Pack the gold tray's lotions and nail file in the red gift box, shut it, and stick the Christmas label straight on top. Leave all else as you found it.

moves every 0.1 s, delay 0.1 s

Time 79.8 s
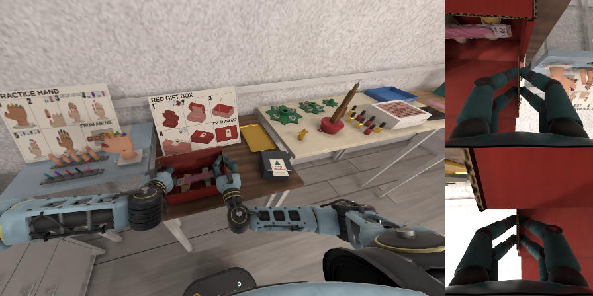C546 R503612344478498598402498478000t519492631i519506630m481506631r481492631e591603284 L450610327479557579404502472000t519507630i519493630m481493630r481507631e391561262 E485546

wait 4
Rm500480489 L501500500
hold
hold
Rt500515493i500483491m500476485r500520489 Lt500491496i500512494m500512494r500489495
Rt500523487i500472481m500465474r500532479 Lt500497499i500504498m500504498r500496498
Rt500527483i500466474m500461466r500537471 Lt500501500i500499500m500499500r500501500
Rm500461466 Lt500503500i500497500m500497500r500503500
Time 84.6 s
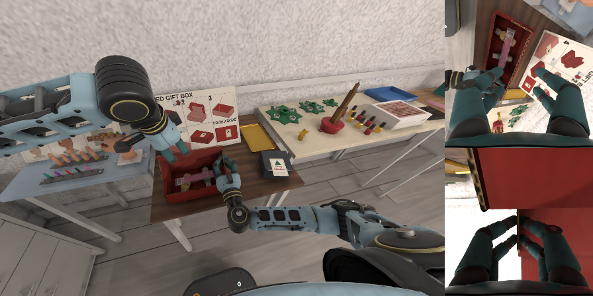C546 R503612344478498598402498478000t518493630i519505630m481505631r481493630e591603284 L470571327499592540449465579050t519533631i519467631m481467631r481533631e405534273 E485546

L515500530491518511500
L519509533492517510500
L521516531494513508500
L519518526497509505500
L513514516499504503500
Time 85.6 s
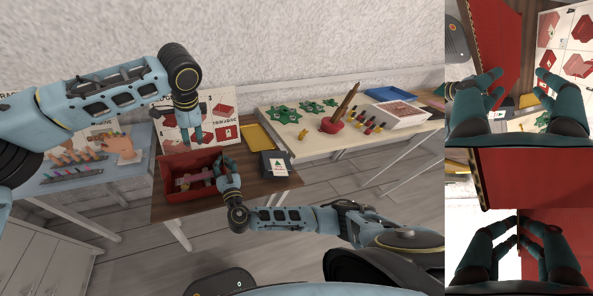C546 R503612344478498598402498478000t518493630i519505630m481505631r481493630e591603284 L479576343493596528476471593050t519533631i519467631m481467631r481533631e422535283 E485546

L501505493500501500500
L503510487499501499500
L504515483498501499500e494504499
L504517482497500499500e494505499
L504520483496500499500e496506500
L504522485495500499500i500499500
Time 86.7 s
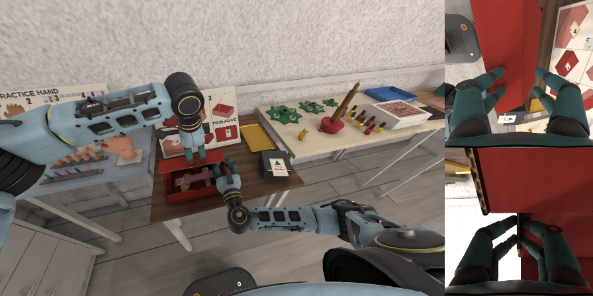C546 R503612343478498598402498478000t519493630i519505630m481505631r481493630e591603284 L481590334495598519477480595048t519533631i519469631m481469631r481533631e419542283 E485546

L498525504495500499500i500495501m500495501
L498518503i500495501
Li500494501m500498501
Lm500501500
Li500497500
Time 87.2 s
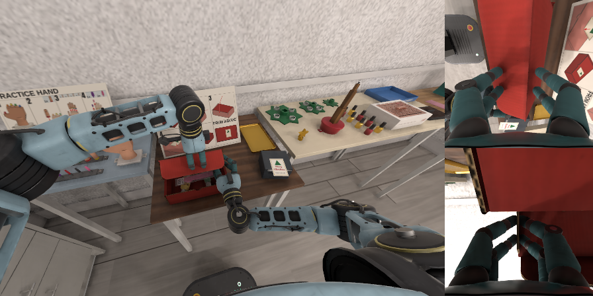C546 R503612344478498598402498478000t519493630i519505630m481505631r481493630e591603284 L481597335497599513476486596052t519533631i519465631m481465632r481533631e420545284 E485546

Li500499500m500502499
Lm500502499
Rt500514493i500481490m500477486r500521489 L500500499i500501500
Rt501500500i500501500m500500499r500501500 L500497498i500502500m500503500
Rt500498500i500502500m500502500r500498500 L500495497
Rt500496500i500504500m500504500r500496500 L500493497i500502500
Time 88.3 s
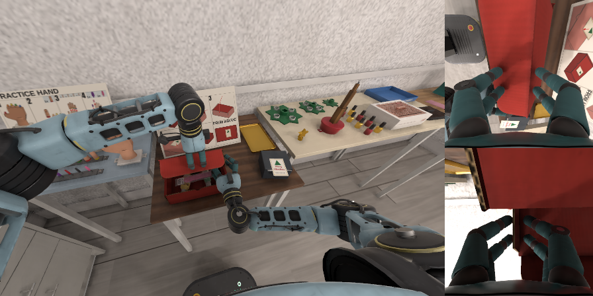C546 R504612343478498598402498478018t519481631i519516630m481517631r481483631e591603283 L481595334497599514477486596050t519533631i519467631m481467631r481533631e420544284 E485546

R525502469497499500500t500502500 Li500500501
R538503482493498500500e539474491
R548503503489497500500i500501501e548458496
R547502520485496500500e547448501 Lm500500501
R538500530482495500500 Lm500499500
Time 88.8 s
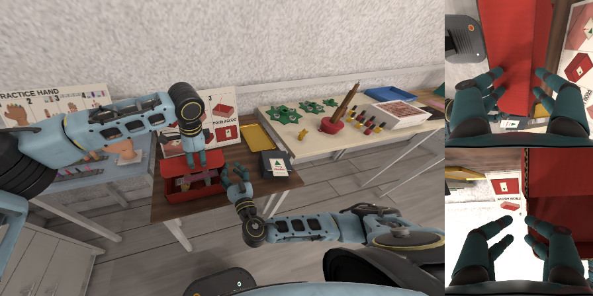C546 R516613336475507597403496476018t519483631i519517631m481517631r481483631e606592280 L481595334497599513477486596050t519533631i519467631m481468631r481533631e420544284 E485546

R524497531479495500500
R512495530477494500500
R503493528477494500500 L499500499
R498492526477493500500
R495491526476493500500
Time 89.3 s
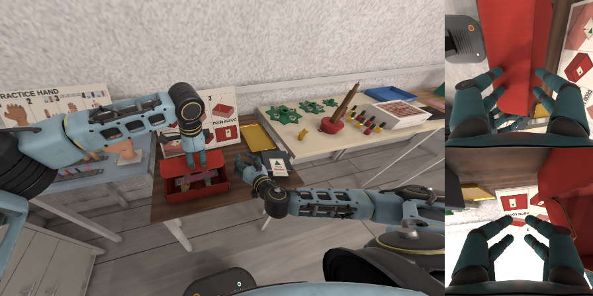C546 R524613349468534588405488471018t519483631i519518631m481517631r481483631e614577283 L481595334496599513477486596050t519533631i519467631m481467631r481533631e420544284 E485546

R494491526476493500500
R493491526476493500500
R492491526476493500500
R492491526476493500500 Li500500499
R492491526476494500500
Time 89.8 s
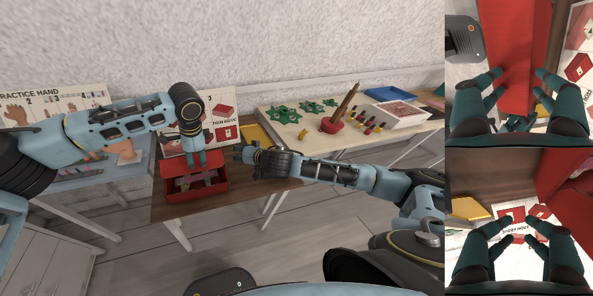C546 R522611359461561569408478468018t519483631i519518631m481517631r481483631e611571290 L481595334496599513477486596050t519533631i519467631m481467631r481533631e420544284 E485546

R490492525476493500500 Li500501499
R488493524476493500500
R485494523476493501500 Li500500501
R481494522476493501500 Li500500501
R474496519477493501500
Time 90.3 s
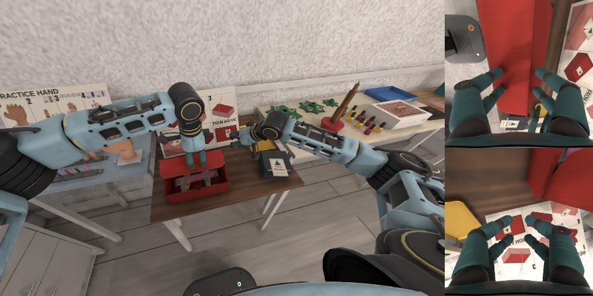C546 R518609370456580542411467469018t519483631i519518631m481517631r481483631e601571301 L481595334497599513477486596050t519533631i519467631m481467631r481533631e420544283 E485546

R465498516477493500500
R454502510479494500500
R443505503481495500500
R435508497483496499500
R431510494485496499500
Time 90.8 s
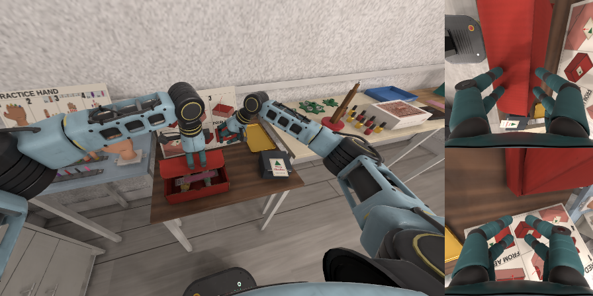C546 R501610374453588511414457472018t519483631i519518631m481517631r481483631e576571314 L481595334496599513477486596050t519533631i519467631m481467631r481533631e420544283 E485546

R434515492486496499500
R440523492488497500500
R454530492491498500500
R472534493
R489529493
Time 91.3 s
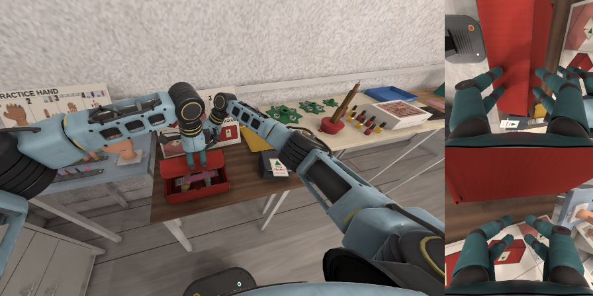C546 R479617372453588493415453476018t519483631i519518631m481517631r481483631e553570316 L481595334497599513476486596050t519533631i519467631m481467631r481533631e420544283 E485546

R499519492
R503509490e511506500
R503504488
R503501489
hold
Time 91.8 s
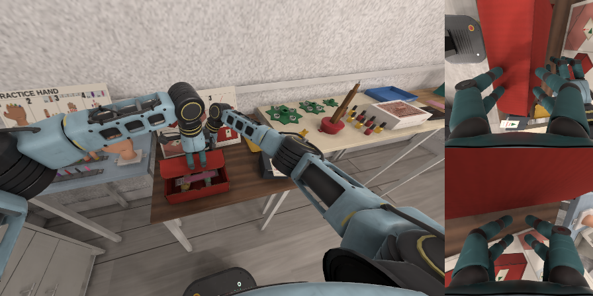C546 R476624368453588492415453476018t519483631i519518631m481517631r481483631e553574315 L481595334497599513477486596050t519533631i519467631m481467631r481533631e420544283 E485546

hold
hold
hold
L501507495502499500500
L502513492505499501500
L502518492511499502500
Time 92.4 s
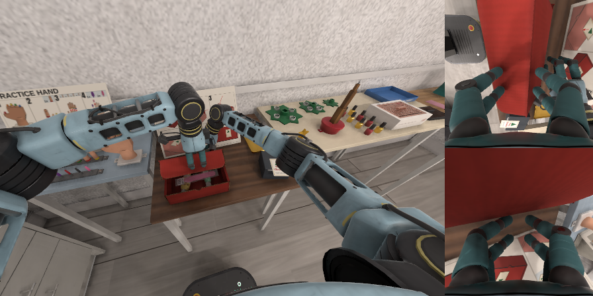C546 R477625367453588492415453477018t519483631i519518631m481517631r481483631e554574315 L481595334496599514476486596050t519533631i519467631m481467631r481533631e420544283 E485546

L501519495515499504500
L500521499513500503500i500501500e495502498
L500523501508500502500
L499525503
L499526503503500500500
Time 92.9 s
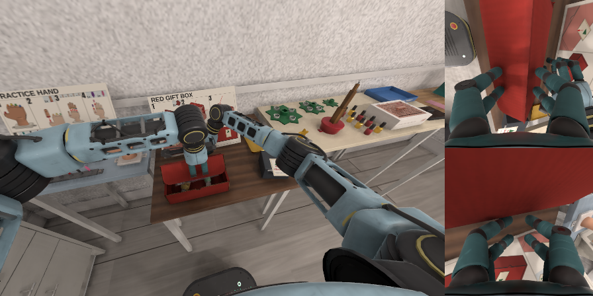C546 R477624367453588492415453477018t519483631i519518631m481517631r481483631e554574315 L482604333493596528476471593051t519533631i519466631m481466631r481533631e418546283 E485546

Rt500500501 L500527500506500501500
L501527497511500503500
L501525493516500504500
L502523491517500504500i500502499
L502518490509500502500m500502500
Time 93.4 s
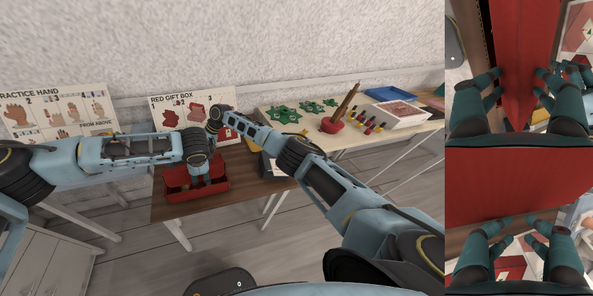C546 R477624367453588492415453477018t519483632i519518631m481517631r481483631e554574315 L482614332490591540477459588051t519534631i519466631m481466631r481533631e417550283 E485546

L502514492498500499500t500499500i500503500m500502501
L501510494488500497500i500503500m500503501
L501508495482500496500t500496499i500505500m500506500r500494500
Rt499500499 L501507496478500495500t500493499i500510499m500511498r500490499
L501507497476500494500
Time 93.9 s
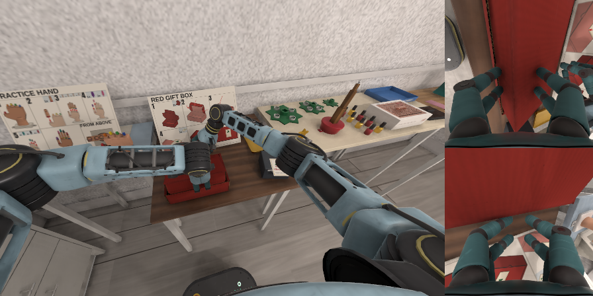C546 R477624367454588492415453476018t519483632i519518631m481517631r481483631e554574315 L482619329491594533477465591051t519534631i519467631m481466632r481534631e418552283 E485546

L500507498476500493500i500507499m500507498
L500507499476500493500
Rt501500500 L499508500477500493500t500494499i500508499m500508499r500490499
L500509501479501494500t500496499i500506499m500505499r500493499
L500507501485501496500t500497500i500504500m500504500
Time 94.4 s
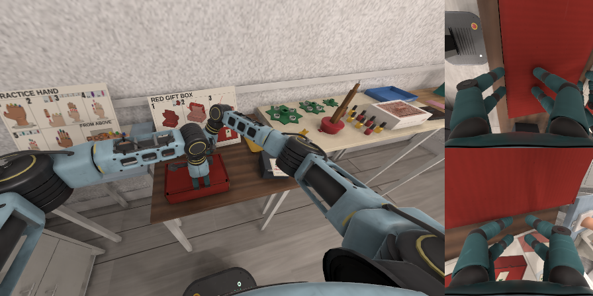C546 R477624367453588492415453477018t518483631i519518631m481517631r481483631e554574315 L483621328499600502475498597038t519527630i519473630m481473630r481528630e421557284 E485546

Lt500507501i500492501m500492501r500507501
Lr500510501
Lt500508501
L499501499t500506501r500508501
Lt500505501r500506501e502499501
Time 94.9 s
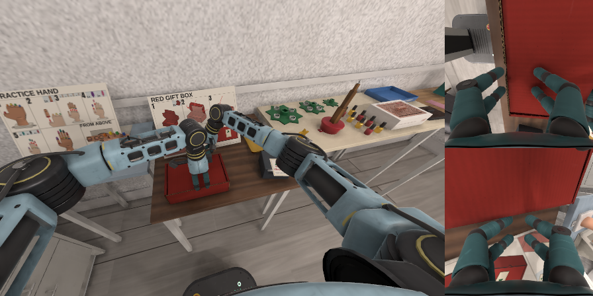C546 R477624367453588492415453477018t519483631i519518631m481517631r481483631e554574315 L483623328502600492476508597047t519531631i519468631m481468631r481531631e423558285 E485546

Rt500500501
hold
hold
R501487501501499499500t500488500i500510500m500510500r500490500 L499487500499499499500t500489500i500512500m500512500r500489500
R503475503503498498500t500486500 L498474501499498499500t500488500r500488500
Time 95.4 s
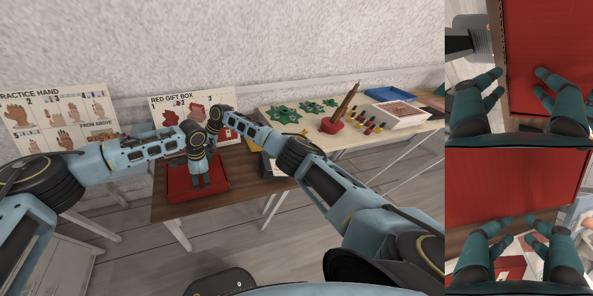C546 R477625367454588492415453476018t519483632i519518631m481517631r481483631e554574315 L483623328502600492476508597050t519534631i519467631m481467631r481534631e423558285 E485546

R510471503508496494500 L495465503498492497500t500487500i500512500m500512500r500488500
R518475501513494491500t500498500 L492466504497486494500i500505500m500505500r500489500
R525482498517493488500 L489476506496481492500t500494500i500505500m500505500r500494500
R530488497518492487500 L487485508496479491500t500498500i500501500m500501500r500498500e485497494
R534492495518491486500e532492500 L486492509496478491500t500488496i500517494m500516495r500485494e486501494
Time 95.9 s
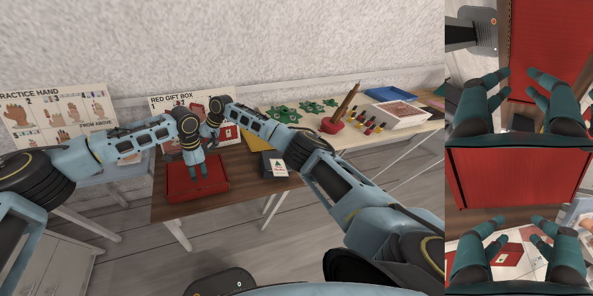C546 R483615368463593502413466465039t519472632i519527631m481527631r481473631e562570316 L480612330510599490462514591022t519518632i519480631m481480631r481519631e418555283 E485546

R536495494518491486500e533491499 L486495509496478491500t500499500i500502500m500502500r500498500
R538496491519491486500 L486496508496478491500
R538498488519491486500 L487497508496478490500r500505502
R537499485518491485500 L486497508496477490500
R535500483518491485500 L486498508496477490500
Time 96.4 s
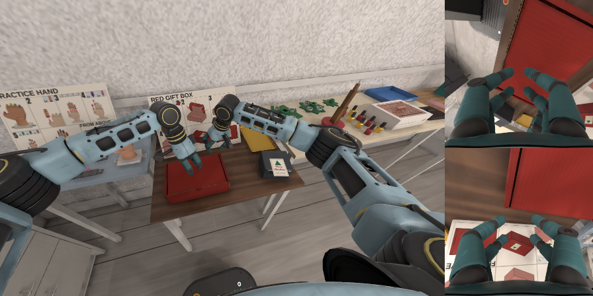C546 R496614367478595522414492450039t519472632i519528631m481527631r481473631e574567315 L476610334524596489440524576016t519516631i519484631m481484631r481516631e413556280 E485546

R533501481518491485500 L486497508496477491500
R531503479518491486500 L486498508496477491500
R529504477518491485500 L486497508496478491500e486504490
R528505476518492485500 L486497508496478490500e486504490
R526506475518492485500 L486497508496478490500
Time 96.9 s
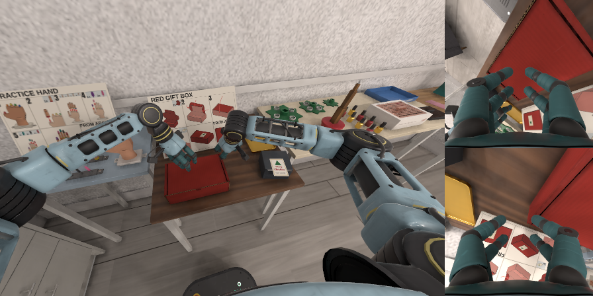C546 R511614359494588547423526441039t519472632i519528631m481527631r481473631e589565311 L470609338541591495422538550017t519517631i519483631m481483631r481517631e406559276 E485546

R525507475517491485500 L486498508496477490500
R524508475517491486500 L487497508496477491500
R524509476517490486500 L487497508496477491500
R525510476518490486500 L487497508496477491500
R525510477518490486500 L487497508496478490500
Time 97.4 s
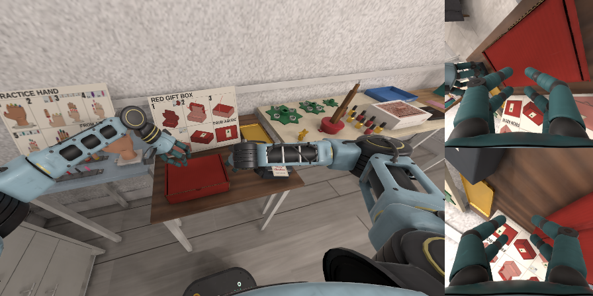C546 R521617351502576565437552442039t519472632i519528631m481527631r481473631e595566307 L465608342552585503417550524017t519517631i519483631m481483631r481517631e401561272 E485546

R526510477518489486500 L487497508496478490500
R526510477517489486500 L487498507496478491500
R528510477517488486500 L488498507496479492500e489501488
R529511477517488487500 L489498506497482493500
R532510478517487487500 L493498503498488495500
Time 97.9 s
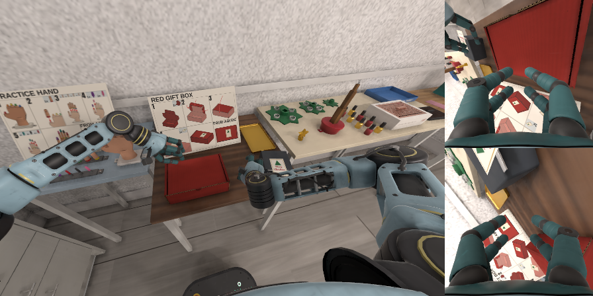C546 R533621342503555584461578451039t519472632i519528631m481527631r481473631e605569299 L460607346560578517422562492017t519517631i519483631m481483631r481517631e395563266 E485546

R534510478516487487500
R537508478516486487500
R541506478515485487500 L500500499500499499500
R546503480514484487500
R549500483512483487500
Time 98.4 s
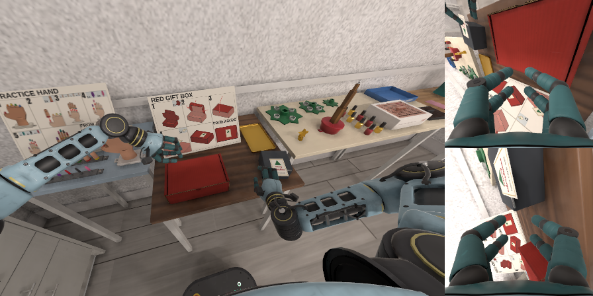C546 R545624334495537593482591463039t519472632i519528631m481527631r481473631e615567288 L459606347561576521425564485017t519517631i519483631m481483631r481517631e394563265 E485546

R545498487510485488500
R538497491507487490500
R526498495505491493500
R515499497
hold
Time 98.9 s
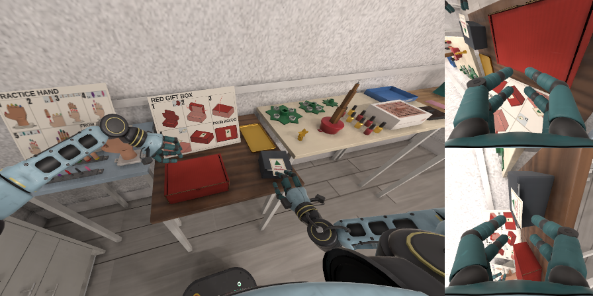C546 R562624330481526595504597474039t519472632i519528631m481527631r481473631e626556265 L459606347561576521425564485017t519517631i519483631m481483631r481517631e394563265 E485546

R502499499
L499499499
hold
hold
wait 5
R499500501500503500500t500506500i500494500m500495500r500505500
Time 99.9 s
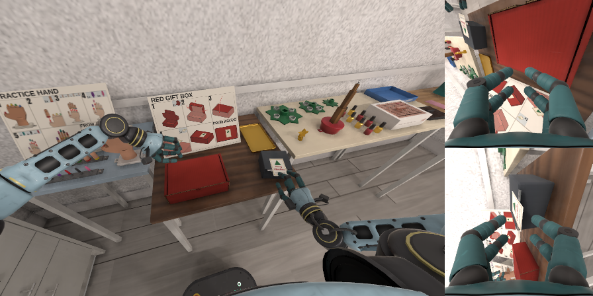C546 R563624330480526595505597475039t519472632i519528631m481527631r481473631e626555264 L458606347561576521425564485017t519517631i519483631m481483631r481517631e394563265 E485546

R499501504500506500500
R499501506500508500500t500506500i500494500m500495500r500505500
R499502508500510500500t500506500i500494500m500494500r500505500
R499502509500510500500t500506500i500494500m500495500r500505500
R499503510500510499500t500506500i500494500m500495500r500505500 L499499498
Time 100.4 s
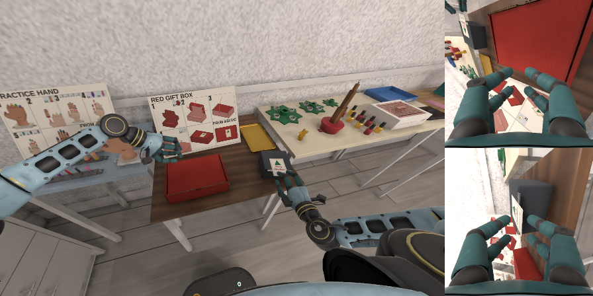C546 R563624333490525596502597475021t519482632i519519631m481520631r481480631e624559270 L458606347561576521425564485017t519517631i519483631m481483631r481517631e394563265 E485546

R499503510500509499500t500506500i500494500m500495500r500505500
R499502510500507500500t500506500i500494500m500495500r500505500
R500502509500506500500t500506500i500494500m500495500r500505500
R500502508500505500500t500506500i500494500m500495500r500505500
R500501505t500506500i500494500m500495500r500505500
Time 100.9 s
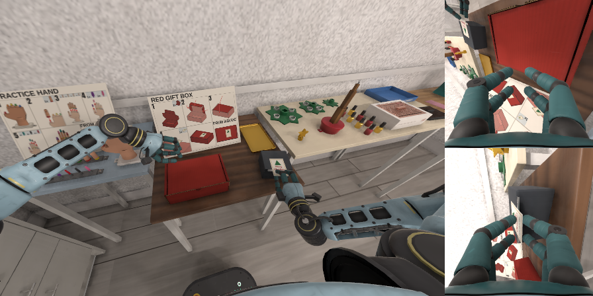C546 R563625337499525597500597474005t519490632i519512631m481514631r481486631e622562276 L458606347561576521425564485017t519517631i519483631m481483631r481517631e394563265 E485546

Rt500505499i500494500m500495500r500505500
Rm500495499r500505500
Rt500501499i500498499m500495500r500505500
Rm500495500r500505500
Rt500505498i500493497m500496498r500503498
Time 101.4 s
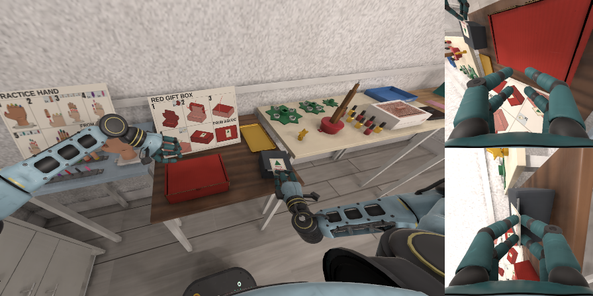C546 R563626338501526597499597475000t519493632i519508632m481507631r481493631e621563278 L458606347561576521425564485017t519517631i519483631m481483631r481517631e394563265 E485546

Rt500508497i500488495m500492496r500507496
Rt500511495i500485493m500488493r500511494
hold
hold
R499495498t500509496
